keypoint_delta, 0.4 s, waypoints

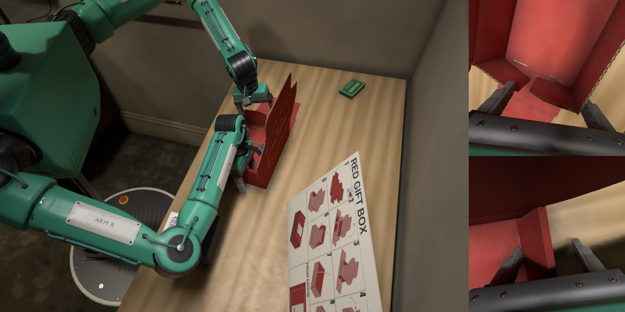R -30 882 561, 19 95 -25, -39 -16 -91, 79. L 14 841 806, 22 97 -5, -95 23 21, 101. Base. Camera 905, -7 80 60, 100 8 0

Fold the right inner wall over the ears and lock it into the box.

R501510501498503499496496492 L503500499491500503500504500 B500500500
